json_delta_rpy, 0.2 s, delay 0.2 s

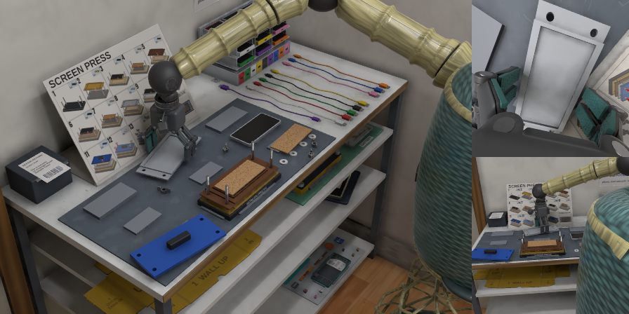R 854 46 24, 0 0 -100, 100 3 0, 105. Base. Camera 80 1346 1107, 33 -74 -59, -91 -40 0

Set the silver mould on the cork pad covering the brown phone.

{"arm": {"position": {"x": -0.4, "y": -0.3, "z": -0.7}, "grip": 0.49}}
